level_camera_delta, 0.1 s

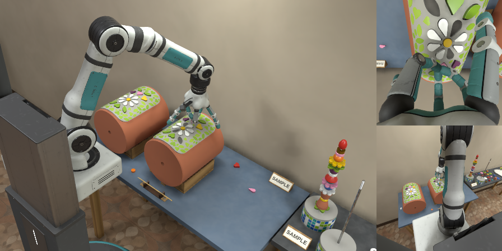R 64 1031 1382, -8 99 6, -1 -7 100, 0, tips 0 -5 131, 98 -32 141, 6 4 131, -6 4 132, -99 -32 140. Base. Camera 1298, 3 61 79, 100 -4 0

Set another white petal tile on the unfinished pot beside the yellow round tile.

R501498501500500500509t500518482i497501502m487486484r513485483l507502504 B500500500
